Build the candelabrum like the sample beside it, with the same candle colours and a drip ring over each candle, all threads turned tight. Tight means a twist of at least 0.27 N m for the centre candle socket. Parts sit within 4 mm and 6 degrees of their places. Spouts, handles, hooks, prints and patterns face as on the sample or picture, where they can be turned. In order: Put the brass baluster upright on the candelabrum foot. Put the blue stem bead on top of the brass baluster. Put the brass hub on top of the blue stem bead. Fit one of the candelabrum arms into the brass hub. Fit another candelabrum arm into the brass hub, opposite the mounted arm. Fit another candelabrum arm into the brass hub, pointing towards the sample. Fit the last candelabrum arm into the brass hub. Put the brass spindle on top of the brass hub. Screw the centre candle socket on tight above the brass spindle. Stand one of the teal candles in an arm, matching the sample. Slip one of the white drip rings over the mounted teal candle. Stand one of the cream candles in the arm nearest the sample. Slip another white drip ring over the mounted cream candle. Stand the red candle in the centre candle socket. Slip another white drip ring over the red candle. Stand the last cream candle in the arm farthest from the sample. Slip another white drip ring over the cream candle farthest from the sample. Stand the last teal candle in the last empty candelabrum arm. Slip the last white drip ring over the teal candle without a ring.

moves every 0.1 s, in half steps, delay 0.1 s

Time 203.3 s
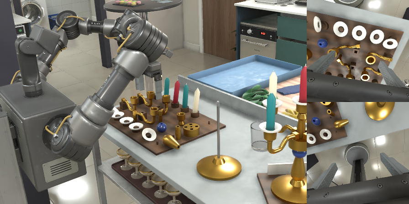C523 R488646615500600500554500416110e490579552 L463673715500600500446500584110e401595710

hold
R500496500 L500496500
R500488500e500488500 L500488500e500488500
R500476500e500474500 L498476499e500474500
R498462499e503462499 L498464499e499462502
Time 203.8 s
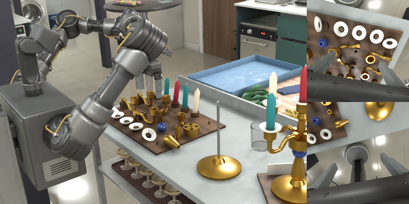C523 R488643615500600500554500416110e490576552 L463671715500600500446500584110e401593710

R499454497e500456500 L498454499e500456500
R501444498e494450500 L501444498e501452496
R500446500e494452500 L501444498e499452496
R500452500e497454501 L500452500e501454498
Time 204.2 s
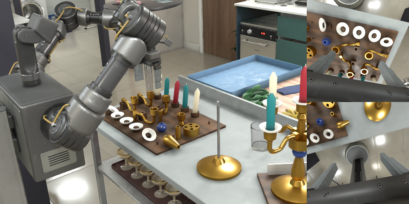C523 R488634615500600500554500416110e489569552 L463661715500600500446500584110e401586710

R500458500e502458501 L500458500e500456500
R500458500e500456500 L500458500e500456500
R500456500e500456500 L500456500e500456500
R498456499e500456500 L500456500e500458500
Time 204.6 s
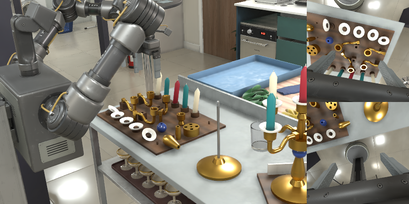C523 R488623615500600500554500416110e489557552 L463651715500600500446500584110e401574709

R498458499e502458501 L500458500e500458500
R500460500e502460501 L500460500e500458500
R500462500e502460501 L500460500e500460500
R500458500e500458500 L500458500e500458500
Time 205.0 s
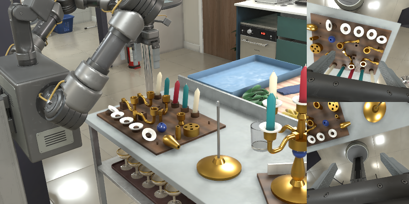C523 R488616615500600500554500416110e489551552 L463643715500600500446500584110e401567709

R500458500e500458500 L500458500e500458500
R500458500e500458500 L500458500e500458500
R500458500e500458500 L500458500e500460500
R500462500e503460499 L500462500e499462502
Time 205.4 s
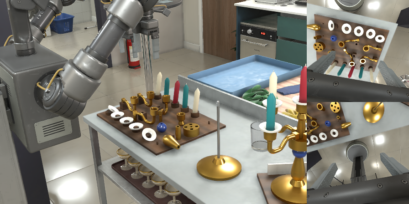C523 R488606615500600500554500416110e489540553 L463633715500600500446500584110e401556709

R500472500e509466499 L500472500e500466506
R501486498 L500486500
hold
R500500500
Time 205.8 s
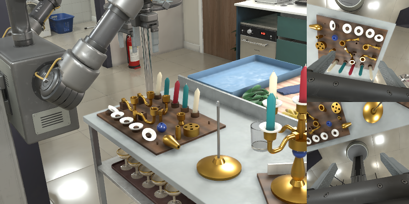C523 R488602615500600500554500416110e490535552 L463630715500600500446500584110e401552710

hold
hold
R501498498 L499498497500504500500
R511496491506496495500e502494473 L499498497500526500500
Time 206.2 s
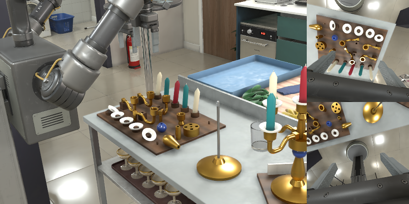C523 R488602615500600500554500416110e490535552 L463630715500600500447500585110e401552710

R525492481513492492500e503490444 L499498497500552500500
R539490468520488490500e507492418 L499498497500564500500
R550490461525484487500e513504404 L499498496500566500500
R555488457526482483500 L499498496502566501500
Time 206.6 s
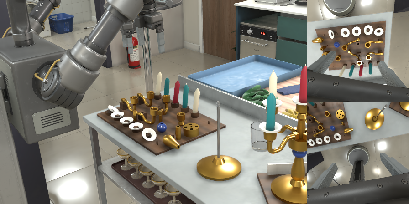C523 R494601611506599510559505420110e491534543 L463630716500600500480500598110e401550709

R555488458527482481500 L501498498500564500500
R556488461525484481500 L502498501500566500500
R556486463526484479500 L499500502500564500500e497500501
R554486460524484478500 L499500502500564500500
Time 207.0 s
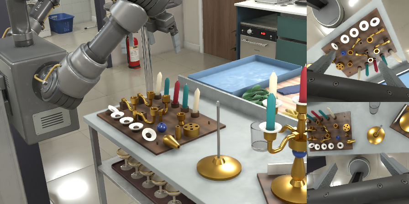C523 R505599602516594530570511429110e495539522 L463629715500600500527500596110e401548707

R555486458524484478500 L499500502500562500500
R552486460522486477500 L500498500500560500500e497500501
R550486461521488479500 L501498498500558500500
R541490471516490482500 L500500500500558500500
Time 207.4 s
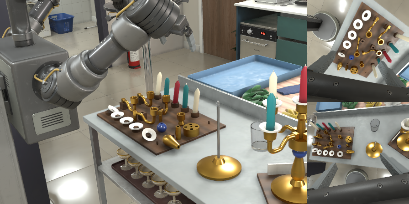C523 R517596594526584548579509440110e497548502 L463629715500600500566500575110e401548708

R527494481512494487500 L499500502500558500500e497500501
R513496492 L499500502501558498500
L497500503500560500500
L497500501500560500500e499498497
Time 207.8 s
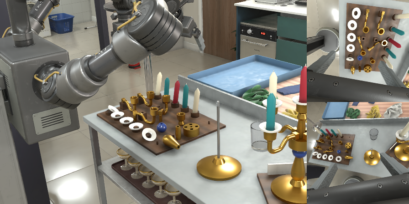C523 R522594590530578555582508443110e498556492 L463629715500600500591500541110e400548708

L500500500500554500500e500508506
R501500498500498500500 L500500500500534500500
R501500498
R500500500500500500500
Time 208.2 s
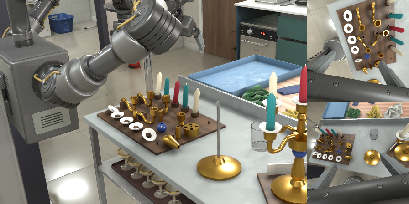C523 R522594590530578555582508444110e498556492 L463629715500600500599500510110e400549708

L498500499500500500500
L498500499
hold
hold
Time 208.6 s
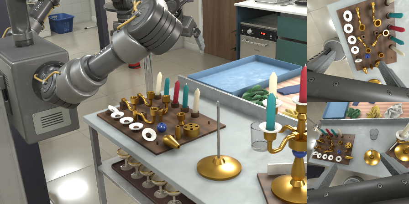C523 R522594590530578555582508444110e498556492 L463629715500600500599500510110e400549708

hold
hold
B500500497
B500500488
B500500474
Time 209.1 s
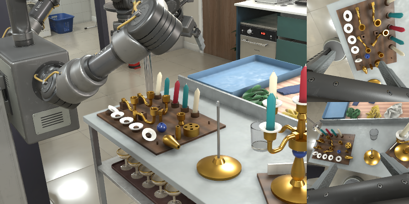C523 R522594590530578555582508443110e497556492 L463629715500600500599500510110e401549708

L503498497 B500500460
R500500492 B500500448
B500500440
B500500433
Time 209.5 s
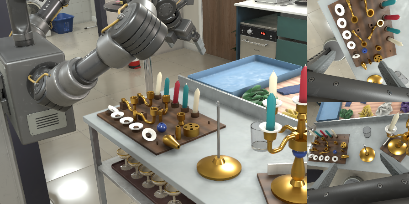C523 R522594575536578551575508435110e487556480 L478630705500600500600500499110e415549705

L499500497 B500500428
L498500499 B500500425
R498498499 B500500426
B500500429
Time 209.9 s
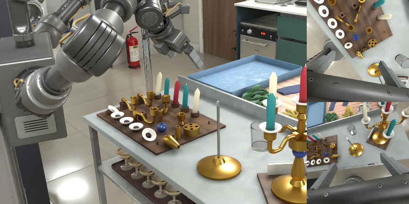C523 R517594543546578542560508420110e463556459 L502630680500600500597500478110e441549694

B500500434
R499500502 B500500442
L499500504 B500500453
B500500464
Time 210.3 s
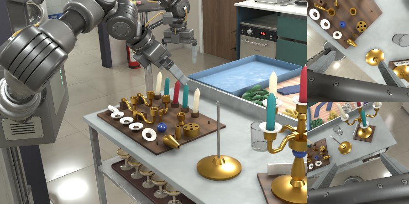C523 R507594515554578532542508410110e437556444 L520629653500600500591500459110e463549679

B500500476
R500498506 L500500506 B500500489
R503500505 L498500506
hold
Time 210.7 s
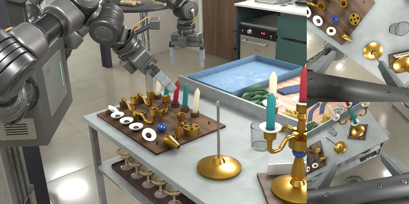C523 R501594506556578528535508407110e426556440 L525629642500600500587500451110e470549672

hold
hold
hold
L496510501502508501460
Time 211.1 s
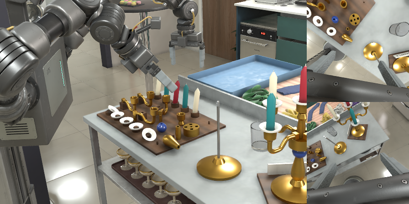C523 R502594507556578528535508407110e426556440 L525629643500600500588500452110e470549673

L493524502503520503460
L488538505505530506460
L486546506505534506470
L486550506505538506500e517526505
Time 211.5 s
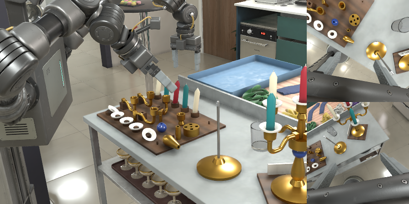C523 R502594507556578528535508407110e426556440 L523634643498600502581503441077e471550673

L486546504506538506500e518528503
L484548503506540508500e518524497
L484548503504540508500
L484548505503538509500e519528500
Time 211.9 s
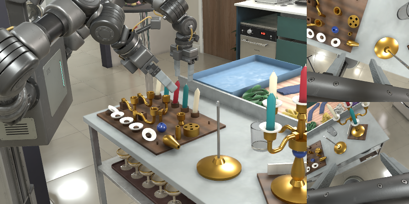C523 R502594507556578528535508407110e426556440 L520644644495600507561509422061e474555673

L484548505503538509500e519532500
L486548506503538509500
L486548506503538509500
L484548503503538509500
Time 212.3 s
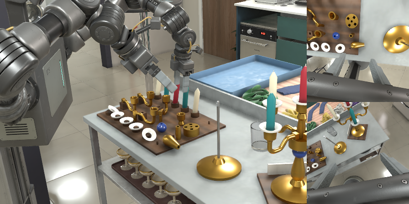C523 R502594507556578528535508407110e426556440 L517654645491599512536514408061e478561672

L484548503503538511500e520536498
L484548503501538511500e519538500
L486548506501536511500e516532495
L486548506501536511500
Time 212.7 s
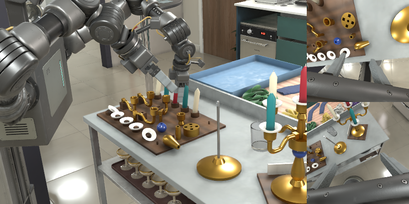C523 R502594507556578528535508407110e426555440 L514665646487598516508518402061e482567671

L484548505500538513500
L484548503500538513500e518538491
L484548503500538513500e518542491
L486548504500536515500e516538488
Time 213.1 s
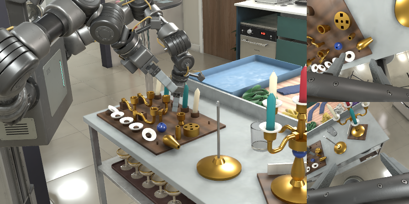C523 R502594507556578528535508407110e426556440 L511675647483596521480518404061e485573669

L486548506500536515500
L484548505500536515500
L484548505500536515500e513544492
L484546503497536516500e513548493
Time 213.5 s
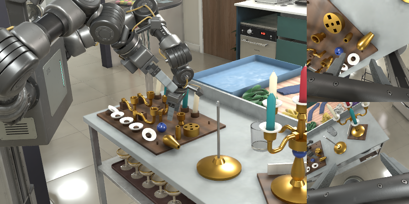C523 R502594507556578528535508407110e426555440 L508685648479594526453514413061e488581665

L484548505497536516500e511538485
L486550506497536516500e511536478
L486552506498532514500e511548487
L487552507498524512500e508554494
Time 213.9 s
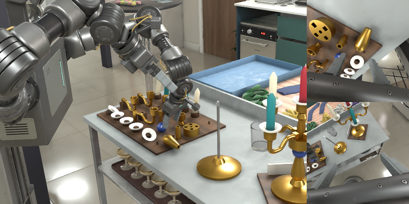C523 R502594507556578528535508407110e426556440 L505695649476592530431506428061e491590662

L490548505500514506500e506546495
L494530505499506502500
hold
L500500500
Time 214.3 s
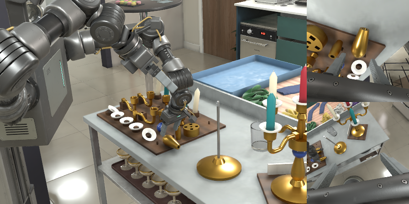C523 R502594507556578528535508407110e426556440 L503704650474591533422501437061e492599661

hold
hold
L500500500
L499504502
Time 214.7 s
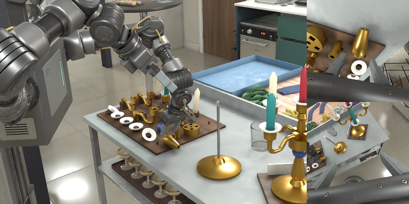C523 R502594507556578528535508407110e426556440 L503704650475591533422501437061e492599662

L499520504500498500500
L496538505499496497500
L496550505e501546509
L496552507e499554510
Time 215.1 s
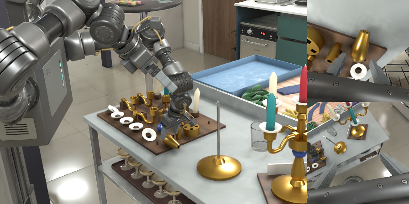C523 R502594507556578528535508407110e426556440 L502710651475591532424501436061e492602662

L496542507
L496530505
L497514501
hold
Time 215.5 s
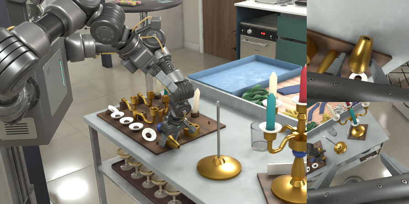C523 R502594507556578528535508407110e426555440 L502718652475591532424501435061e492610663

hold
L500498500500500500483
hold
hold
hold
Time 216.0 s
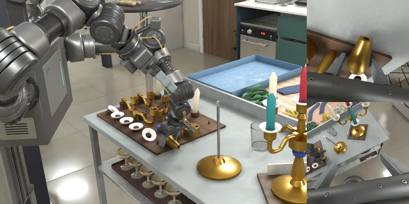C523 R502594507556578528535508407110e426555440 L501718652475591532424501435061e492611663

L500500500
L500500500500500500497
hold
L500500500500500500490
L500500500500500500490
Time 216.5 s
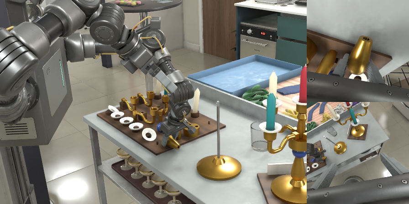C523 R502594507556578528535508407110e426555440 L501718652475591532424501435044e492611663

hold
hold
L500500500500500500505
hold
hold
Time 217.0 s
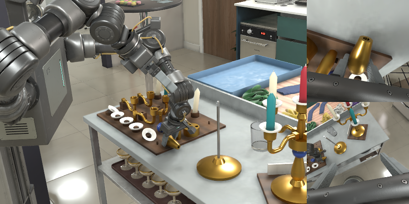C523 R502594507556578528535508407110e426555440 L501718652475591532424501435044e492611663

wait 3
L500478500
L501454498498500499500
L507440492494500494500
L516436484489500488500
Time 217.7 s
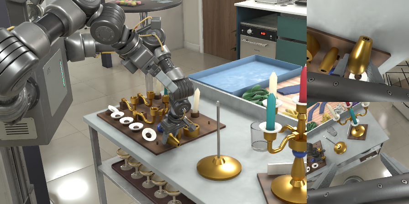C523 R502594507556578528535508407110e426555440 L502714652475592531424501436044e492607664

L525438474481500481500
L532444466476498478500
L537444463472498475500
L537444461472500475500
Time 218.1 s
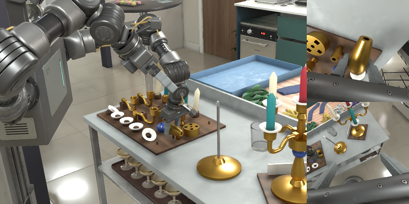C523 R502594507556578528535508407110e426555440 L506701647487597519424503435044e489597674

L537444461473500473500
L537444461473498473500
L535444461472498475500
L537440461470500474500
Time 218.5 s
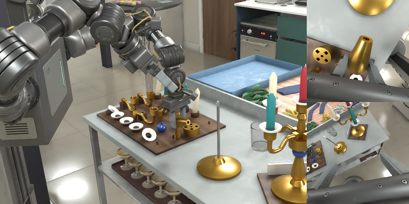C523 R502594507556578528535508407110e426555440 L514690639506600500425504434044e484590685

L537442463472500475500
L537440461472498475500e472486542
L535440461472498475500
L537438461470500474500
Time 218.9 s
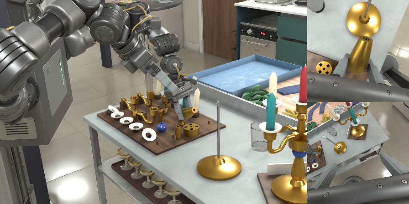C523 R502594507556578528535508407110e426556440 L522678631524595480426504432044e478588694

L535438463470500474500
L535438463470500474500
L535438463470500474500
L537438463470500474500
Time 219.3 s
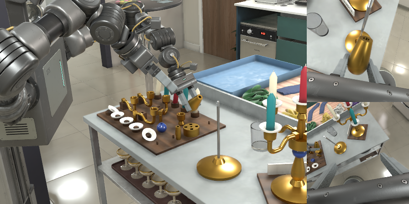C523 R502594507556578528535508407110e426556440 L530665623541583462427504431044e473589701

L534438465472500475500
L533436462472500475500e488516517
L535436463470500474500e491520514
L535440463470500474500e498530508
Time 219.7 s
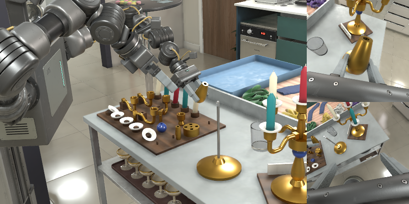C523 R502594507556578528535508407110e426556440 L537652615554565447428503431044e470592706

L538452459470500476500e504536501
L541466456470500476500
L543480455472500476500
L540494458477500480500
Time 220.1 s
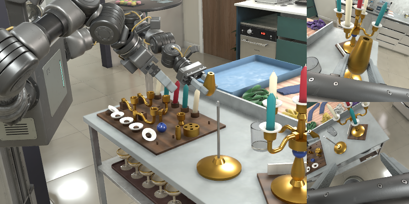C523 R502594507556578528535508407110e426556440 L545642607564542435428501430044e471599706

L528512471484500484500
L514522483490500491500
L502518494
hold
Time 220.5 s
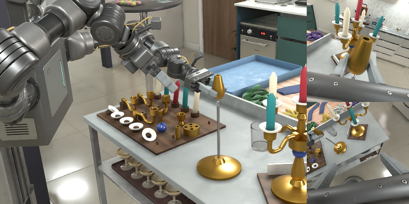C523 R502594507556578528535508407110e426556440 L552644600567527431429500430044e474610702

hold
hold
hold
hold
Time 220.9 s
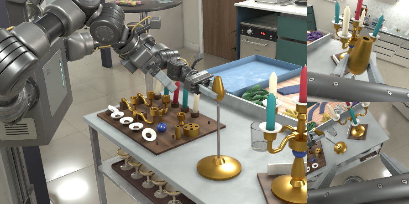C523 R502594507556578528535508407110e426556440 L551645600567526431429500430044e474611702

L500500500
L498502499497500501500
L498506499
L498510499
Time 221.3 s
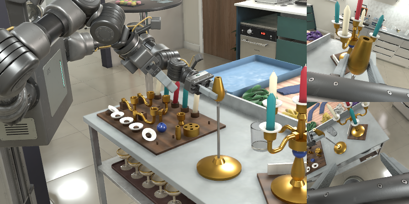C523 R502594507556578528535508407110e426556440 L551645600567526431428498430044e474611702

L498514499
L498514499
L500508500
hold
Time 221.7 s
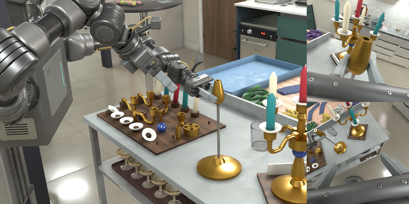C523 R502594507556578528535508407110e426556440 L551648600567526431428498430044e474613701

hold
hold
hold
L498526499
L500554500
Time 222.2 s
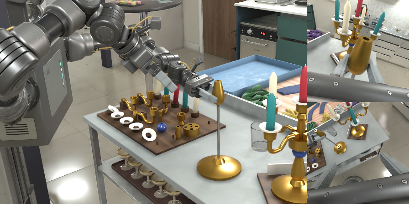C523 R502594507556578528535508407110e426556440 L551650600567526431429498430044e474614701

L500578500
L500584500e503546484
L498592499
L500594500
